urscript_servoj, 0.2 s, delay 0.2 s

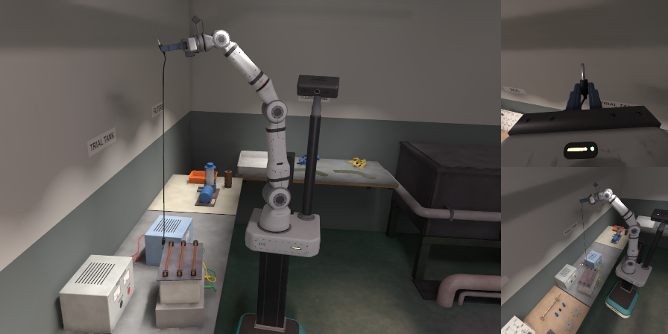R joints 68 0 47 1 55 -1, 250 -458 1017, 38 -90 -19, -92 -39 0, 13. Torso joints 608. Base. Camera 1695 119 1048, -94 -14 -31, -16 99 4
servoj([1.1832, -0.0083, 0.8199, 0.0143, 0.9541, -0.0098])
rq_move(224)
set_torso([0.608])
set_base([0.000, 0.000, 0.0000])

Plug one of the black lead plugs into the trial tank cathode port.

servoj([1.2003, 0.0678, 0.8811, 0.0178, 0.7611, -0.0163])
rq_move(255)
set_base([0.000, 0.000, 0.0004])
